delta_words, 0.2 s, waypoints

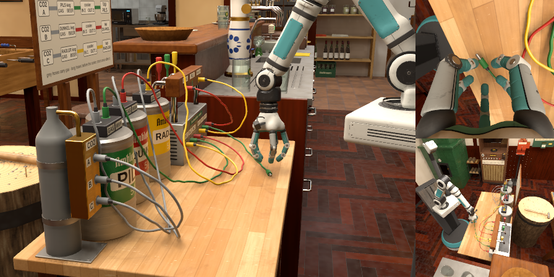R 200 488 1520, 1 99 -11, -13 12 98, 49, tips 0 -32 147, 31 -10 147, 19 27 147, -19 26 146, -31 -10 147. Base. Camera 547, 0 27 96, 100 0 0

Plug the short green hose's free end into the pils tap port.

R right 1 down 3 tipaway 0 open 1t500500500i500500500m500500500r500500500l500500500 B500500500
